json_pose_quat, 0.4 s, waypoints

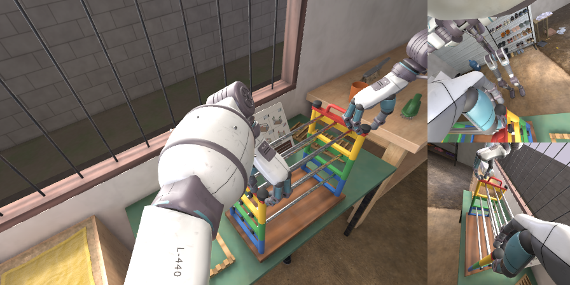R 624 -208 413, -6 -7 -100, 59 80 -9, 29, tips 18 30 153, 34 77 154, 9 82 156. L 623 212 414, 8 3 -100, 93 36 9, 26, tips 23 -32 153, 34 -80 155, 9 -78 155. Base. Camera 365 445 918, 68 -31 -67, -51 -85 -13
{"right": {"position": [0.624, -0.208, 0.413], "rotation": [0.016, -0.310, -0.950, 0.041], "gripper": 0.029, "thumb": [0.018, 0.030, 0.153], "index": [0.034, 0.077, 0.154], "middle": [0.009, 0.082, 0.156]}, "left": {"position": [0.623, 0.212, 0.414], "rotation": [0.027, 0.563, 0.825, 0.035], "gripper": 0.026, "thumb": [0.023, -0.032, 0.153], "index": [0.034, -0.080, 0.155], "middle": [0.009, -0.078, 0.155]}, "base": [0.000, 0.000, 0.000]}

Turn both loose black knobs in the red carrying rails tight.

{"right": {"position": [0.625, -0.208, 0.413], "rotation": [0.012, -0.220, -0.975, 0.042], "gripper": 0.033, "thumb": [0.022, 0.028, 0.152], "index": [0.034, 0.081, 0.154], "middle": [0.008, 0.083, 0.154]}, "left": {"position": [0.624, 0.212, 0.414], "rotation": [0.023, 0.478, 0.877, 0.038], "gripper": 0.034, "thumb": [0.022, -0.029, 0.153], "index": [0.034, -0.083, 0.155], "middle": [0.009, -0.082, 0.155]}}
